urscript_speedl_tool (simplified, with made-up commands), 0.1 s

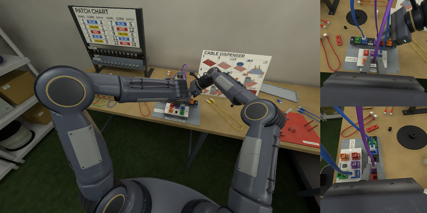R 149 516 581, -62 77 16, 24 -1 97, 16. L 98 448 466, 15 78 60, 97 0 -24, 16. Base. Camera 594, 0 73 68, 100 0 0

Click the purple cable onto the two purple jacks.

right: speedl(in_tool([-0.012, 0.004, 0.012, 0.00, 0.00, 0.00]), a=5)
right: rq_move(255)
left: speedl(in_tool([0.001, 0.002, 0.004, 0.00, 0.00, 0.00]), a=5)
left: rq_move(255)
set_base([0.000, 0.000, 0.00])
